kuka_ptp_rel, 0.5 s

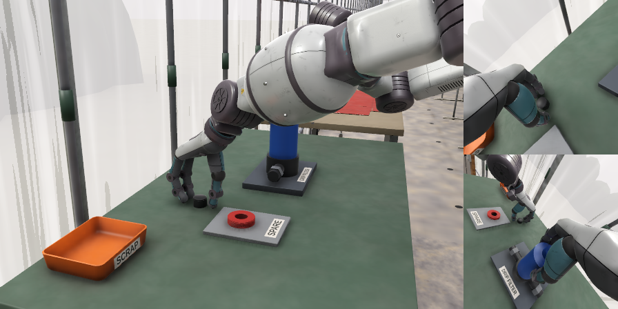R joints 93 21 -51 106 45 -91 32, 759 60 932, 0 0 -100, 87 50 0, 63, tips 22 15 153, 30 99 155, 5 99 154. L joints 132 47 -121 84 79 -32 32, 899 292 784, -1 0 -100, -96 27 1, 50, tips 21 -23 153, 33 -94 155, 9 -93 154. Torso joints 344. Base. Camera 556 1124 1171, 29 -91 -31, -95 -31 1

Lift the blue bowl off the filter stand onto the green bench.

R: PTP_REL {A1 0.05, A2 -0.03, A3 0.01, A4 -0.01, A5 0.01, A6 -0.04, A7 0.00}
R: GRIP(48.2)
L: PTP_REL {A1 0.43, A2 2.20, A3 6.32, A4 -2.46, A5 19.08, A6 -4.42, A7 -30.81}
L: GRIP(50.5)
